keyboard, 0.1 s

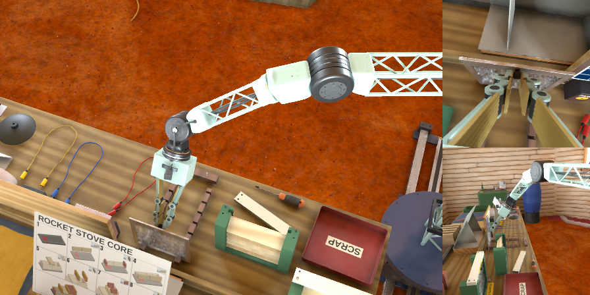R -196 1644 790, -22 79 -57, -93 0 36, 13. Base. Camera 1822, 0 84 55, 100 0 0

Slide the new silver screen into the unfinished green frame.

> r22 w1 x13
